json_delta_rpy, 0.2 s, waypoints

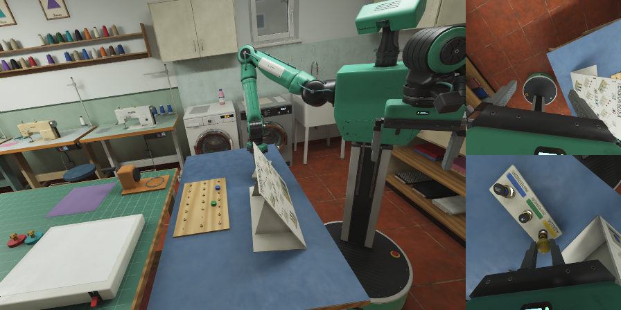R 163 -526 911, 0 0 -100, 26 97 0, 26. L 610 50 1253, 0 0 -100, 0 -100 0, 110. Base. Camera 1142 -34 1511, -75 -50 -44, -50 86 -12

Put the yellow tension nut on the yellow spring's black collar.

{"right": {"position": {"x": -0.2, "y": 0.1, "z": -6.1}, "grip": 0.00}, "left": {"position": {"x": 0.3, "y": 0.1, "z": -0.1}}}
